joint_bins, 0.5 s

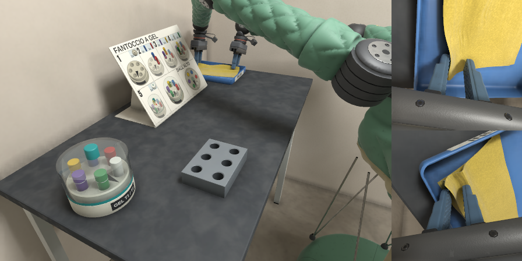R joints 85 -9 -82 52 -79 88 -167, 836 350 28, -27 26 -93, -68 63 37, 18. L joints -64 146 32 62 126 -77 63, 940 530 28, -18 13 -98, -78 59 22, 22. Torso joints 549. Base. Camera -449 752 474, 84 -12 -53, -16 -99 -3

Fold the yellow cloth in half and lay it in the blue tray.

139 128 124 134 123 134 136 93 138 124 131 134 129 129 129 93 128 128 128 128
